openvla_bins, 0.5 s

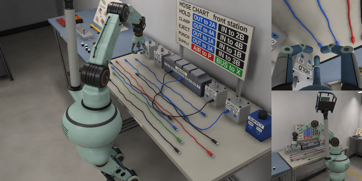R 22 -272 2047, 2 75 66, -83 -36 43, 24, tips 0 -20 132, 17 10 132, -17 10 133. Base. Camera 1004, -7 -83 -56

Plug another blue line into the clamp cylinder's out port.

128 128 128 128 128 128 42 128 128 128 128 128 128 128 128 128 131 159 128
